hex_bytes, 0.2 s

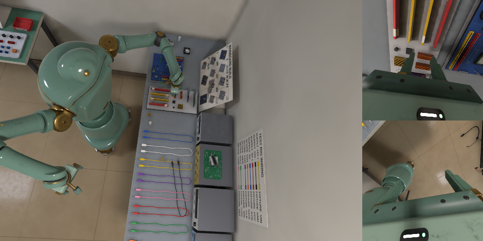R -359 1095 45, 0 100 0, -40 0 -92, 110. L 131 1285 628, 0 100 1, 8 -1 100, 40. Base. Camera 1371, 13 94 31, 99 -14 0

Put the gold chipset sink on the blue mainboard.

80080080080080080000068A63C80A800800800A23800800800
